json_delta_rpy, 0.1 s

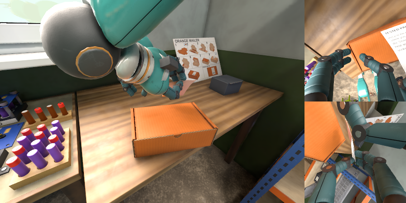R 492 -72 192, 66 -61 -43, 60 9 79, 0, tips 0 -7 144, 12 6 146, -12 7 146. L 520 42 151, 3 3 -100, -29 -96 -4, 19, tips 0 19 145, 12 -18 147, -12 -17 147. Base. Head 0 31. Camera 196 0 306, 86 0 -51, 0 -100 0

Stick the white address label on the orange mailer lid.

{"right": {"position": {"x": -0.1, "y": 0.6, "z": -4.8}, "rotation": {"roll": 0.4, "pitch": 0.0, "yaw": 0.7}}, "left": {"position": {"x": 3.0, "y": -0.4, "z": -0.5}, "grip": 0.16}}
